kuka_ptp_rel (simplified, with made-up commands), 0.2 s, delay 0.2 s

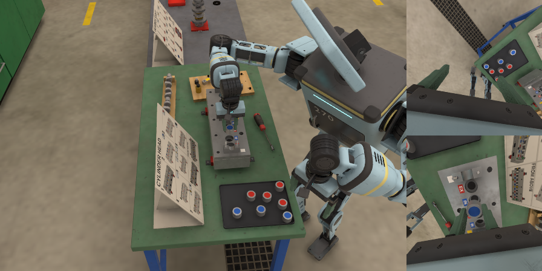R joints 122 63 -87 124 -84 95 7, 413 -279 175, -1 0 -100, 82 -57 0, 34. L joints 130 32 -73 79 -83 115 -130, 550 212 338, 0 0 -100, 0 -100 0, 110. Torso joints 405. Base. Camera 1130 494 1229, -41 -55 -72, -78 63 -4

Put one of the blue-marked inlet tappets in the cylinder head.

R: PTP_REL {A1 -0.22, A2 0.01, A3 0.02, A4 -0.01, A5 -0.18, A6 -0.08, A7 -0.03}
R: GRIP(23.8)
